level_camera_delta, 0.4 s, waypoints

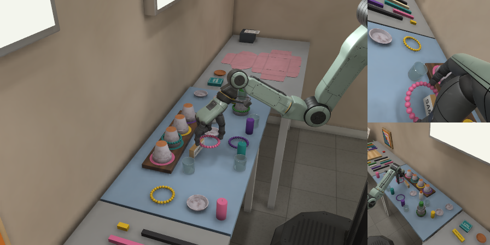R 94 780 1147, -1 100 0, -91 -1 -43, 57, tips 20 3 149, 19 107 150, 8 52 77, -13 50 68. Base. Camera 1699, 0 52 85, 100 1 0

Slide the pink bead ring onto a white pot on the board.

R399468490500500500485t500509500i501491501m500501499r500502499 B500500500
